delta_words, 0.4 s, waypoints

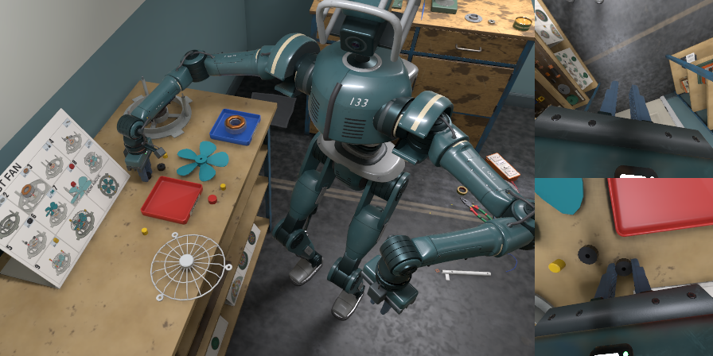R -417 1048 945, 0 100 0, -17 0 -98, 26. L 237 916 426, 0 100 0, 59 0 -81, 20. Base. Camera 1065, -1 75 66, 100 2 0

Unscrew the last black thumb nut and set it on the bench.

R down 2 ccw 1 open 11 L right 0 B500500500
